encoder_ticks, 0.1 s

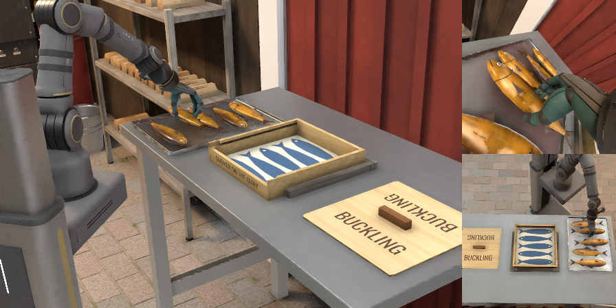R joints -6 10 -25 120 -33 19 54, 471 -161 914, 1 0 -100, 74 -67 0, 43, tips 13 10 105, 18 66 105, 3 66 105. Torso joints 499. Base. Camera -1083 -807 1525, 87 29 -41, 29 -96 -5
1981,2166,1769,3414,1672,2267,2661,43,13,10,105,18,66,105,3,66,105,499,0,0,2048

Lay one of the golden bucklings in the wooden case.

1985,2158,1772,3410,1679,2277,2650,29,13,19,104,18,60,104,3,62,104,499,0,0,2048
